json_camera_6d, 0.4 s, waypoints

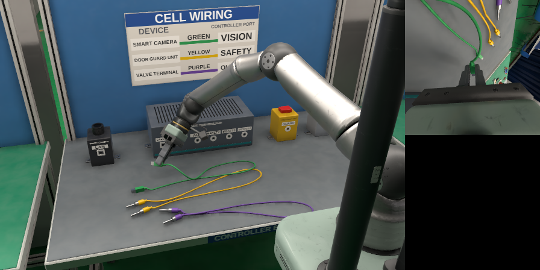R -139 87 1250, -50 86 -6, -19 -18 -96, 11. Base. Camera 1558, -1 -87 -49
{"arm": {"position": [-0.139, 0.087, 1.250], "rotation": [0.843, 0.472, -0.256, -0.192, -0.180, -0.965], "gripper": 0.011}, "base": [0.000, 0.000, 0.000]}

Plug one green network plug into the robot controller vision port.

{"arm": {"position": [-0.110, 0.073, 1.262], "rotation": [0.584, 0.573, -0.575, -0.376, -0.436, -0.818], "gripper": 0.000}, "base": [0.000, 0.000, 0.000]}
